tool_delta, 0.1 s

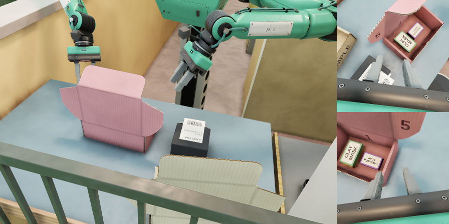R -271 518 817, 11 79 -61, -98 -2 -20, 40. L 49 429 688, -52 84 -14, -27 -1 96, 39. Base. Camera 1461, 3 62 78, 100 -6 0

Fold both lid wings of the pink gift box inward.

R515517488510498486500 L508478511490501515500 B500500500
